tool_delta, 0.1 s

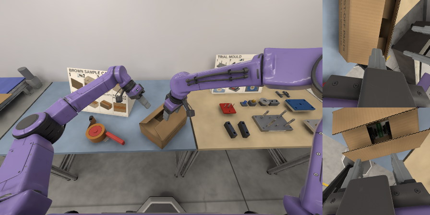R 48 472 375, -13 98 12, 73 1 69, 63. L -73 479 435, 60 77 -22, 58 -61 -54, 0. Base. Head 0 49. Camera 693, 0 75 66, 100 0 0

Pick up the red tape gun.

R540516479497484531491 L501499497500500500501 B500500500
